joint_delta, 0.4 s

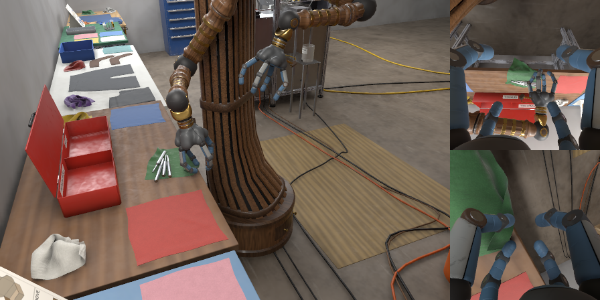R joints -1 -39 67 113 50 -93 -38, 81 -615 876, 21 11 -97, 93 -32 17, 55, tips 0 -37 179, 37 0 179, 0 37 179, -37 0 179. L joints -9 73 -98 117 72 -65 -47, 197 -319 1109, -28 -34 -90, 95 4 -31, 139, tips 0 80 179, 79 0 179, 0 -79 179, -79 0 179. Torso joints 532. Base. Camera 715 -1546 1599, -42 75 -51, 88 47 -3

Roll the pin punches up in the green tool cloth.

R498501491508497500499501t500500500i500500500m500500500r500500500 L500500500500500500500501t500500500i500500500m500500500r500500500 B500500500
